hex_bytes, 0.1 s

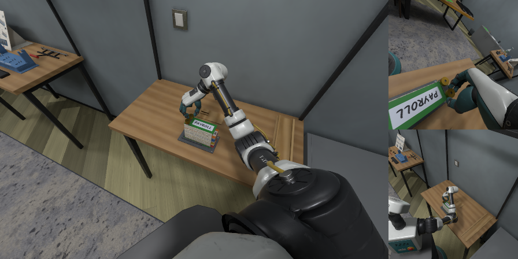R -8 524 520, 1 100 0, -99 1 -16, 19, tips 14 30 124, 24 64 125, 6 64 125, -10 40 65, -22 39 59. Base. Head -34 49. Camera 660, 1 77 63, 100 -1 0

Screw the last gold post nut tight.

8057F17FD803801A96F828007F18078008008008008008008018007F1800800800800800800800800
